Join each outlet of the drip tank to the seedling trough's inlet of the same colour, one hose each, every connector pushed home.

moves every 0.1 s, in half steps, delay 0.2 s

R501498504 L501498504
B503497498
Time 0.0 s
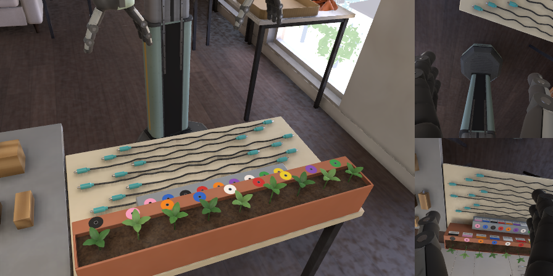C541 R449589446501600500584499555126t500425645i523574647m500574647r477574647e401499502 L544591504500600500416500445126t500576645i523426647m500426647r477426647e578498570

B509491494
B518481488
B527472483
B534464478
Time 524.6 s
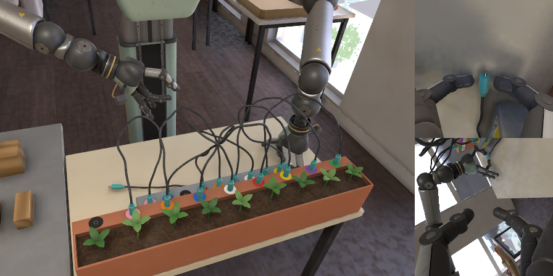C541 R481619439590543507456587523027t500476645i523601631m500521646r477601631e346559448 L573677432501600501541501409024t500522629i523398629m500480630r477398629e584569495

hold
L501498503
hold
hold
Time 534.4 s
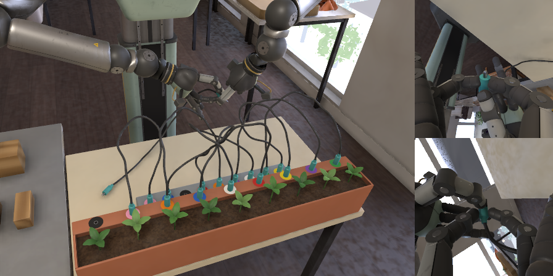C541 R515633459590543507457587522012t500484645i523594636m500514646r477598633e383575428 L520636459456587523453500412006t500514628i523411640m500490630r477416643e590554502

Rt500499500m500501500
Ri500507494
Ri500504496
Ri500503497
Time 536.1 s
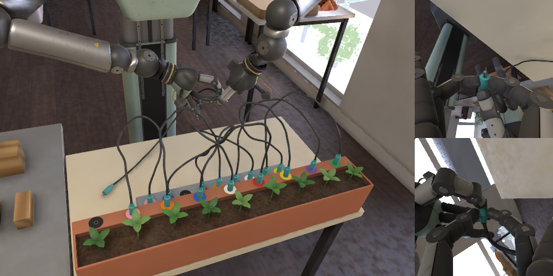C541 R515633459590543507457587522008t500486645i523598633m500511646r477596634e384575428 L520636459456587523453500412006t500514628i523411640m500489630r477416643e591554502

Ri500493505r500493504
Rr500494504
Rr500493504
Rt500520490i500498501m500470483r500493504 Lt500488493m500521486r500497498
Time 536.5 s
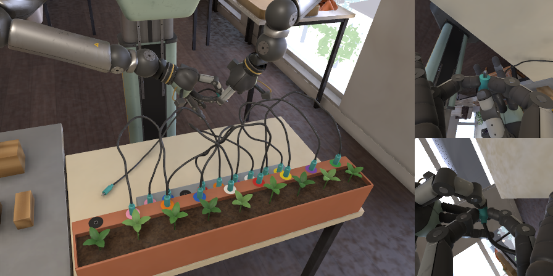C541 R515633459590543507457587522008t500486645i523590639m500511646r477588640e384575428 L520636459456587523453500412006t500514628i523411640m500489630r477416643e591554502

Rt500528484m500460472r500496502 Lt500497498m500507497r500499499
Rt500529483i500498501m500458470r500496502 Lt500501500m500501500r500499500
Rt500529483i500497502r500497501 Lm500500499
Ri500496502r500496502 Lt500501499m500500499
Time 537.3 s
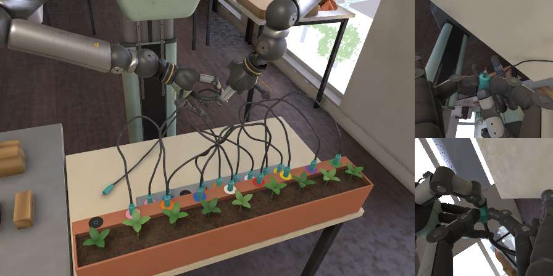C541 R515633459590543507457587522007t500487644i523584643m500511646r477579645e384576428 L520636459456587523453500412011t500516628i523411640m500487631r477415643e591554502

Ri500496502r500499500 Lt500505501i500491493m500494500r500488491
Ri500496502 Lt500501501m500498501
Li500491492r500493494
Lt500499500i500490491m500501500r500496496
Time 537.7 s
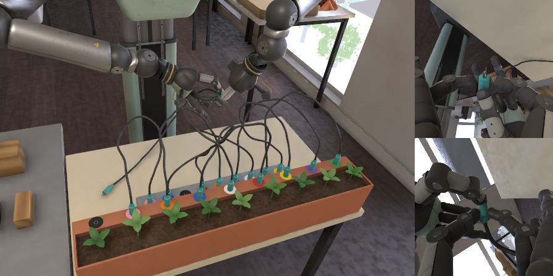C541 R515633459590543507457588522007t500487644i523580644m500511646r477578645e384576428 L520636459456587523453500412026t500523629i523407637m500479630r477403634e591554502

Lr500496496
Lr500496496
L499498502i500493494r500496496
L502496501i500496496
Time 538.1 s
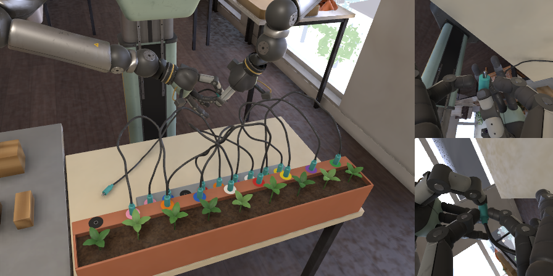C541 R515633459590543507457588522007t500487644i523578645m500511646r477577645e384576428 L520636459456587523453500412024t500522629i523402633m500480631r477402633e590554502

L510492495i500496496
L520488492i500499499
R497496503 L536482494i500499499e500470506
R492494504500502500500 L551478499r500496496e505460515
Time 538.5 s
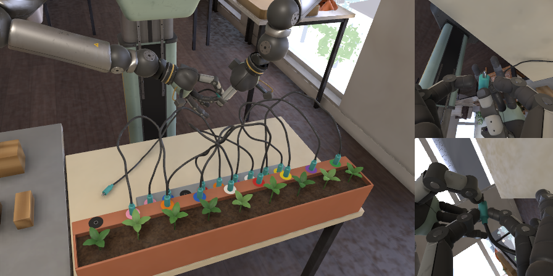C541 R515633459590543507457588522007t500487644i523578645m500511646r477577645e384576428 L521635458456587523453500412024t500522629i523398630m500480630r477403634e591553502

R478490501504506501500 L570472506e510456525
R464486494509510503500 L582470514501498498500e517456536
R446480479519520507500 L583472518501490498500e522470546
R432478465526530511500 L572476517500480500500r500496497e528492554
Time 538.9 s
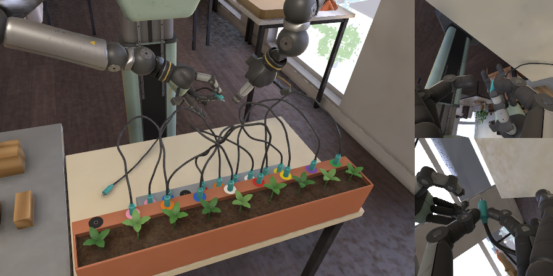C541 R512631458590543505457587525007t500487644i523578645m500511646r477577645e381575428 L534630458456587523453500412024t500522629i523398629m500480630r477403634e593546506

R421476459529534514500 L562480511500466500500e526500558
R416474456531536515500 L551484505500458500500e526508560
R415472453531536513500 L545488505500452500500r500496496
R415474451533536514500 L542488506501450498500
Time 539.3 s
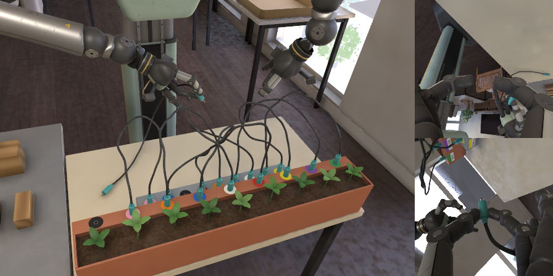C541 R494626449585552493459573555007t500487644i523578645m500511646r477577645e362565436 L551625460452587512475500403024t500522629i523398629m500480630r477401632e600543523

R415476451533538516500 L543488505501450498500r500496497
R416476449531538515500 L542486502500450500500
R419480442531534515500e460466541 L543488505500450500500
R423484435529532514500e471470534 L543488505500450500500
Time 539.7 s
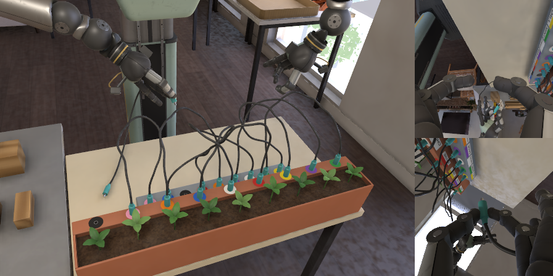C541 R478621439577562486470555577007t500487644i523578645m500511646r477577645e351558444 L559623461451587496508500400024t500522629i523398629m500480630r477400631e604545535

R429488426525530513500 L542488502500450500500
R429492418525528513500 L541488504500448500500
R431492419524526511500 L541486504498450499500
R431492419524528511500 L541488504498450499500
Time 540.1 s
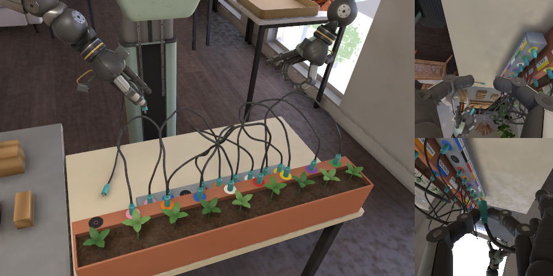C541 R462619424567572483485535592007t500487644i523578645m500511646r477577645e343552452 L569621461456587478545501411024t500522629i523398629m500480630r477397629e606549549

R431494419523528512500 L541488504500450500500
R431494419523526512500 L539488503500450500500
R433492419524526511500e515482482 L537488503501452498500
R437494419522526510500e524478474 L534490501501458498500
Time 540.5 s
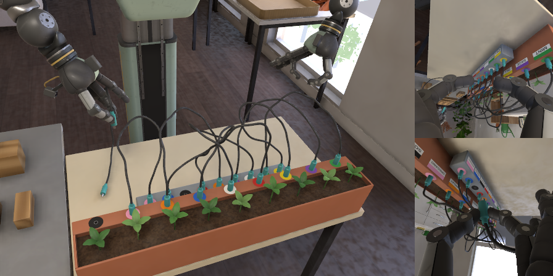C541 R447618405557581484503517598007t500487644i523578645m500511646r477577645e341551454 L578618461467587463576501435024t500522629i523398629m500480630r477397629e605552561

R451494415518522510500 L525490502500468500500
R470498411514518509500 L516494502500480500500
R499498406509510505500 L508496503500490500500
R521500404504504501500
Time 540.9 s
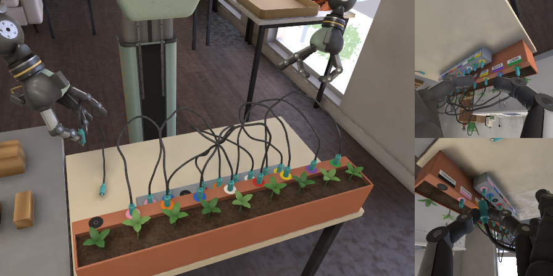C541 R435617387549586488519503598007t500487644i523578645m500511646r477577645e346547449 L585617462479587455591501458024t500522629i523398629m500480630r477397629e604553567

R535502402
R538504403e595484440
R539508412e597488447
R537514424e590506455
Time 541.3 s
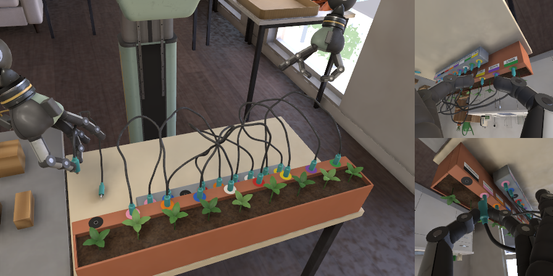C541 R440617365548587490522499598007t500487644i523578645m500511646r477577645e362544436 L586616461480587455592501461024t500522629i523398629m500480630r477397629e604553568

R532536452 L499498502
R524554479
R512568502
R502566513
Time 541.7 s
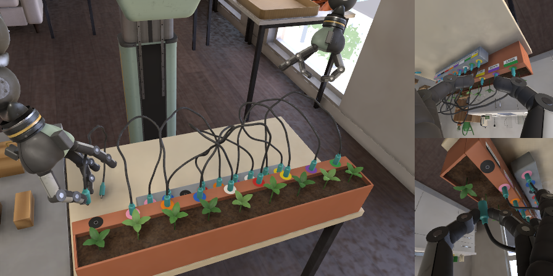C541 R448623351547588490522500598007t500487644i523578645m500511646r477577645e380545427 L586617461480587455592501461024t500522629i523398629m500480630r477397629e604553568

R495552513
R497528509
R498512506
hold
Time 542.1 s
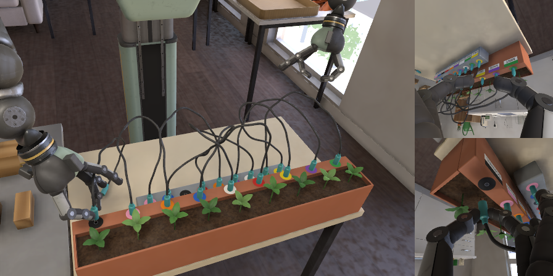C541 R449636353547588489522500598007t500487644i523578645m500511646r477578645e381552426 L586616462480587455592501461024t500522629i523398629m500480630r477397629e604553568

hold
hold
hold
hold
